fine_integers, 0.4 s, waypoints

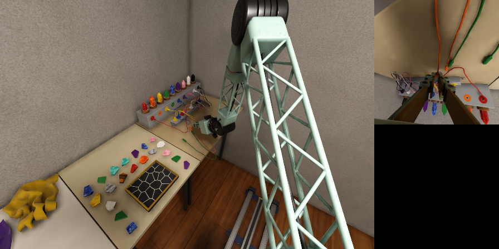R 916 106 63, 75 34 -57, -42 91 0, 10. Base. Head -2 40. Camera 65 207 774, 77 -3 -64, -4 -100 0
91629,10571,6320,-4716,21392,2392,1044,0,0,0,-361,6968

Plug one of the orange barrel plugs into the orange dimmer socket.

92628,10535,12320,-9473,19127,1225,0,1,5,4,-246,6996
